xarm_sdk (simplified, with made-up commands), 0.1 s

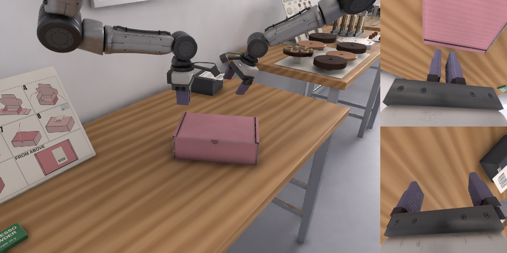R 363 -183 916, 27 33 -90, 93 15 33, 86. L 213 66 950, 0 0 -100, -89 45 0, 12. Base. Camera -633 305 1351, 83 -25 -49, -30 -95 -1
right.set_servo_cartesian([363.1, -182.7, 916.0, 159.8, -15.6, 104.5])
right.set_gripper_position(775)
left.set_servo_cartesian([212.8, 65.9, 950.4, -179.9, 0.3, -116.9])
left.set_gripper_position(112)
base.move(0.0, 0.0, 0.0)

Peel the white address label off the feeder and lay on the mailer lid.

right.set_servo_cartesian([389.1, -199.2, 918.4, 151.1, -14.1, 110.9])
left.set_servo_cartesian([213.5, 65.7, 950.6, -179.9, 0.3, -116.9])
base.move(0.1, -0.1, 0.0)
